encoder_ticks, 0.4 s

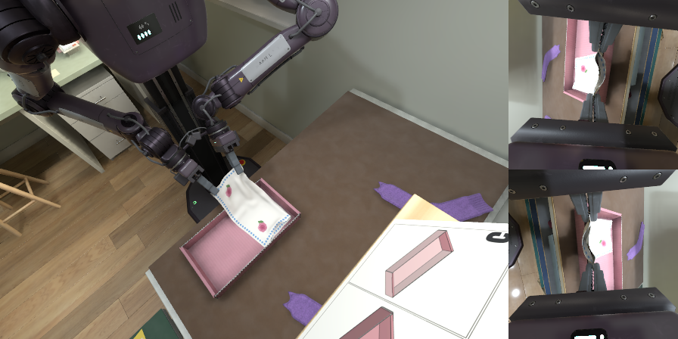R joints -48 18 -21 129 14 -34 -81, 319 -127 123, 66 18 -73, 74 0 67, 2. L joints 62 18 -128 116 9 -82 28, 321 -30 124, 66 -17 -73, -74 -1 -67, 2. Torso joints 825. Base. Camera 696 -196 736, -46 28 -84, 68 72 -14
1497,2254,1808,3514,2209,1661,1121,2,2748,2255,590,3369,2145,1113,2369,2,825,0,0,2048

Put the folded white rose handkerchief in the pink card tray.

1602,2232,1833,3500,2132,1504,1182,0,2586,2376,852,3356,2012,1197,2239,2,826,0,0,2048
